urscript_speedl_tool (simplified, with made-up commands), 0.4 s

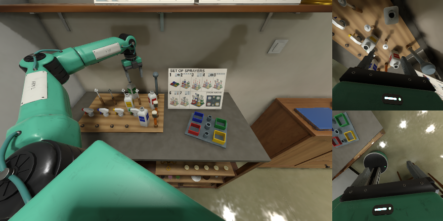R 513 193 88, 0 100 0, 87 0 -49, 110. L -207 378 675, 0 100 -1, 79 1 61, 81. Base. Head 29 46. Camera 1486, 0 72 70, 100 0 0

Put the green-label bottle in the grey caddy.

right: speedl(in_tool([0.000, -0.001, 0.000, 0.00, 0.00, 0.00]), a=5)
right: rq_move(0)
left: speedl(in_tool([0.201, -0.007, 0.060, -0.02, 0.00, -0.55]), a=5)
left: rq_move(68)
set_base([0.000, 0.000, 0.000])
set_head([0.00, 0.00])
